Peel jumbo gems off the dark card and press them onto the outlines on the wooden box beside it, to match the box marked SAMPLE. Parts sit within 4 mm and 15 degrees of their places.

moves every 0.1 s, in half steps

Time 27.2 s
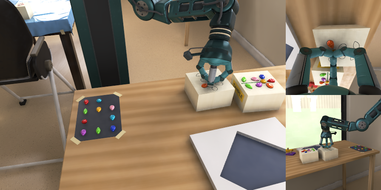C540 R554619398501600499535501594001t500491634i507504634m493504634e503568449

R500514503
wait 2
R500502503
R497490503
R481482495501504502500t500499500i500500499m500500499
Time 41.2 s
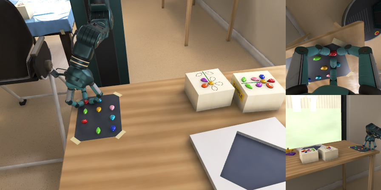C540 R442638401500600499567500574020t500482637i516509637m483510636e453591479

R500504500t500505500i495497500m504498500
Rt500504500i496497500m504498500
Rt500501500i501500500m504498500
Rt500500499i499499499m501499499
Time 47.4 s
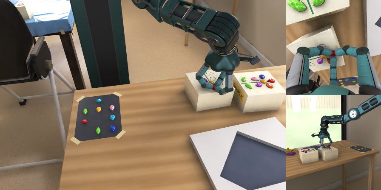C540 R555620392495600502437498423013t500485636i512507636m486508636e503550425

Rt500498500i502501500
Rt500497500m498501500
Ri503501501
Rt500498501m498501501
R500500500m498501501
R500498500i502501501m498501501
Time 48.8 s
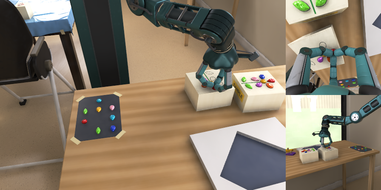C540 R555618392500600500437500423006t500489636i510506636m490506636e500556427

R500512500t500501499i499499499m501499499
R500514500t500503499i496498498m504498498
R498514501t500503499i495497497m505497497
hold
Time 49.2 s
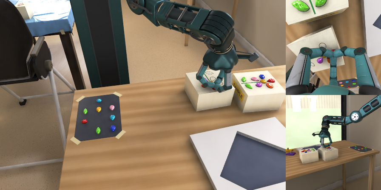C540 R555619392500600500437500423001t500491634i508504634m492505634e500555427

hold
R498502501
R496492501500502500500i496498498m504498498
R482484494500506500500t500499500i499500499m501500499
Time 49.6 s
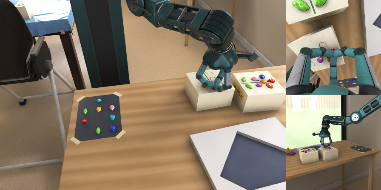C540 R554618392500600500436500423001t500491635i508504635m492505635e499556428

R461478488500514500500t500493501i506503501m495503501
R431482482500524500500t500488502i510506502m490506502
R406488474500532500500
R390494467500538500500
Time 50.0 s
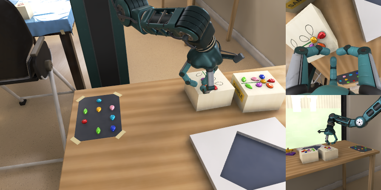C540 R539615388500600500423500436021t500480637i516509637m484509637e490565430

R383496465501542502500
R381500466501542502500
R381504466501542502500
R381506466500542500500
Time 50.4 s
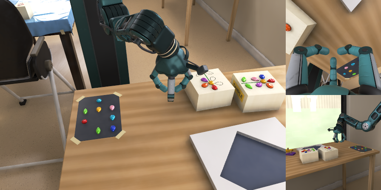C540 R515615381500600501408501462024t500479637i518510637m482510637e475574432

R381508466498542501500
R380512464498542501500
R383518465501542502500
R383524465501542502500
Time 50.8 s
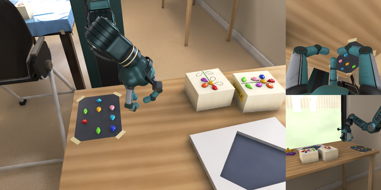C540 R490617373501600501400501491024t500479637i518510637m482510637e463578434

R389534470500540503500
R405544472498534501500
R428550479498526501500
R456548487498514501500
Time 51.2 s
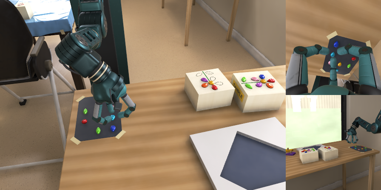C540 R472627368500600500401500514024t500479637i518510637m482510637e454579436

R482540494498506501500
R496522498
R500508500
R500500500500500500500
hold
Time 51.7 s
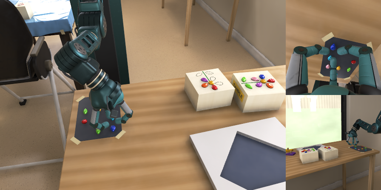C540 R471631368500600500401500515024t500479637i518510637m482510637e453580436

hold
R502508499
R500520500
R500528500
R500528500
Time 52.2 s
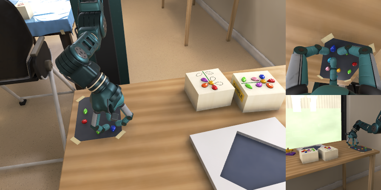C540 R471634368500600500401500515024t500479637i518510637m482510637e453580436

R500524500
R500518500t500504500i497498500m503498500
R501512502t500506500i495497500m505497500
R500508500
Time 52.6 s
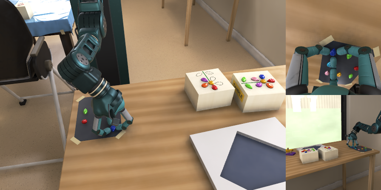C540 R471638368500600500401500515019t500482637i516509637m484509637e453580436

Rt500505500i495497500m505497500
R500504500t500504500i495497500m505497500
Rt500500499i498499499m502499499
Rt500502497i496497496m504498496
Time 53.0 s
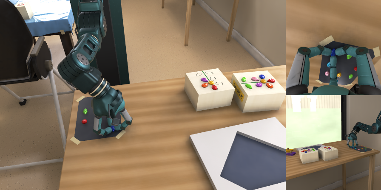C540 R471638368500600500401500515013t500485638i513508638m487508638e453580436

Ri495497495m505497495
hold
R501502502i495497497m505497497
R501500502
R501496502
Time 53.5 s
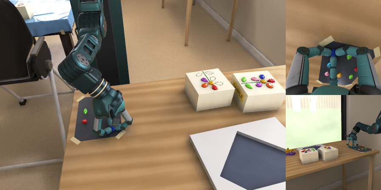C540 R471638368500600500401500515013t500485636i513508637m487508636e453580436

R500494500
R500488500
R500470497t500503498i494496495m506497496
R502448496497498500500
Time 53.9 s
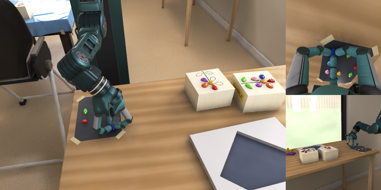C540 R471635368500600500401500515013t500485636i513507637m487507636e453580436

R509420492496492498500
R521400491493484498500
R541390484489468496500
R560396479485454494500
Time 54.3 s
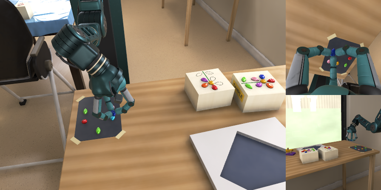C540 R475617366502600495400502503013t500485636i513507636m487507636e455578433

R579410473481444492500
R592426470478442492500
R604440471475440492500
R608448473474440493500
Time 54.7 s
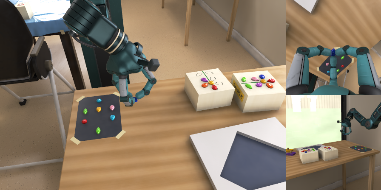C540 R494600360512598482407504462013t500485636i513507636m487507636e462570424

R612458475471438496500
R612466475466436500500
R609476475460434505500
R603480474454432510500
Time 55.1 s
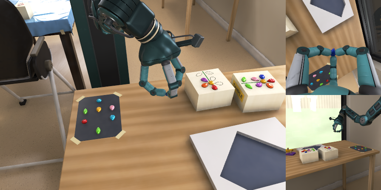C540 R517593354523592467433490426013t500485636i513507636m487507636e473563418

R595486476450430518500
R583490478447426523500
R569494480447422531500
R557496484450420536500
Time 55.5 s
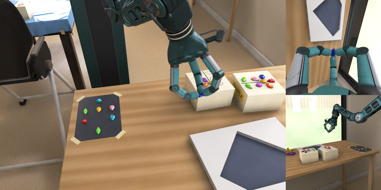C540 R534590349531581450482453413013t500485636i513507636m487507636e485557418

R546498493453420541500
R537500501457418546500
R530502511467418551500
R528502521472418554500
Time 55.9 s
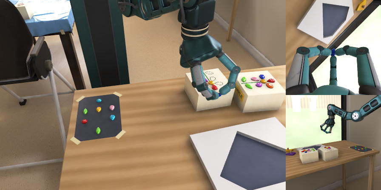C540 R543590348537576447545435439013t500485636i513507636m487507636e494553420

R527504532479418556500
R524506542486418558500
R523504556494418559500
R523506569500420560500t500503499i494495495
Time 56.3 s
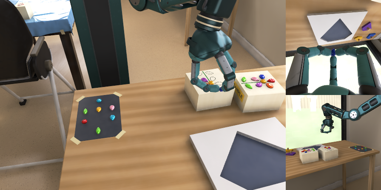C540 R548591357533586460590459486013t500485636i513507636m487507636e502551425

R527508579505422556500
R530510587509422552500
R531514594513422547500
R532520598514424543500
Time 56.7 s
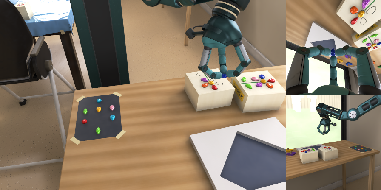C540 R553594375516596479592494538013t500484637i512507636m487507636e510551434

R532530598515422537500
R531540591515422531500t500504497i495495496m505496497
R527556574513430523500i495495496m505496497
R522564552511442514500i495495496m505496497
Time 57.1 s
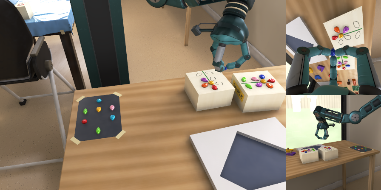C540 R559602394500600493559506580013t500484637i512507636m488507636e513556444

R511560532509464508500i495495495m505496496
R501544514i495495496m505496496
R501524504i495495496m504496496
R500508500500500500500i495495496m504496496
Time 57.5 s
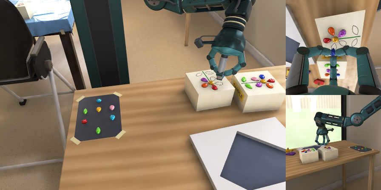C540 R560611398497600497546504589013t500484637i512507636m488507636e512559447

Ri495495496m504496496
R500498500i495495496m504496497
R500502500i495495496m504496497
R500510500502500499500i495495496m504496497
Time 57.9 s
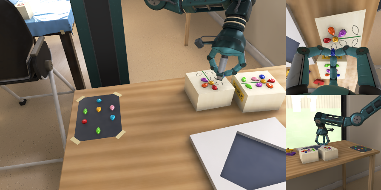C540 R561612398497600496545504589013t500484637i512507636m487507636e513559447

R500522503t500505497i495495496m504496497
R500528503502500499500i495495496m504496497
R501530502502500499500i496495497m504496497
R500524500i496495497m504496497
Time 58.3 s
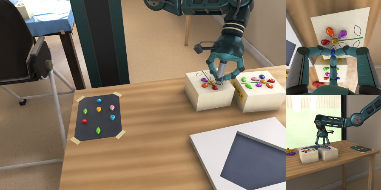C540 R561617398498600498545503589013t500484637i512507636m487507636e512559447

R500518500i496495496m504496497
R500512500t500505496i496495496m504496497
R500508500t500504497i497496497m503497497
Rt500501499i499499499m501499499
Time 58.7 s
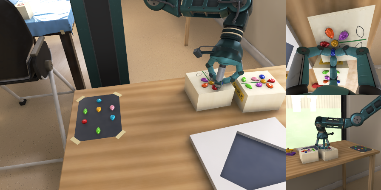C540 R561619398498600498545503589013t500484636i512507636m487507636e512559447

Rt500499500i501500500m499500500
Ri501501500m499501500
Rt500497500i502501500m498501500
R500502500i502501500m498501500
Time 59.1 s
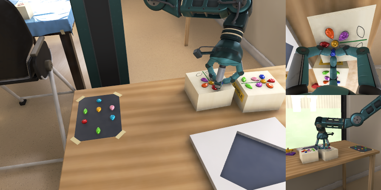C540 R561620398498600498545503589016t500483636i514508636m486508636e512559447

hold
R500498500t500498501m498501501
R500496500m498501501
R500492500t500500501
R499488498t500504500i498499501m502499501
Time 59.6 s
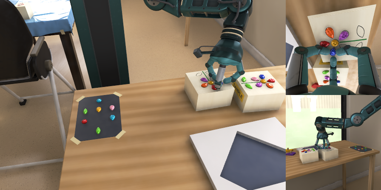C540 R561619398498600498545503589019t500481637i514508636m485509636e512559447

R497488500503500497500t500506499i496498500m504498500
R496492498503500495500t500506500m504497500
Rt500505500i496498500m505497500
R499502498502500499500t500504500i497498500
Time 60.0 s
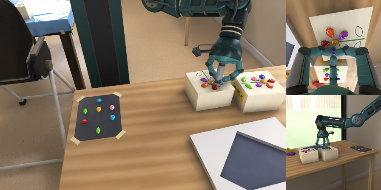C540 R560618398500600499545500589009t500487637i511506636m489507637e511561447

R500504500t500501499i498499499m503498498
R500506500t500502500i499499500m502499500
R500512500t500501499i498499499m503498498
R500514500t500503498i496498497m505497497
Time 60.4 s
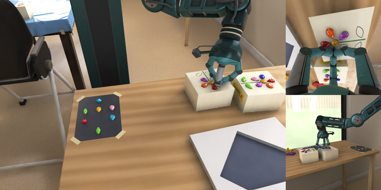C540 R560618398500600500545500589003t500490636i509505636m492505636e511560447

R498514501t500504498i494497496m505497496
hold
hold
R500502503
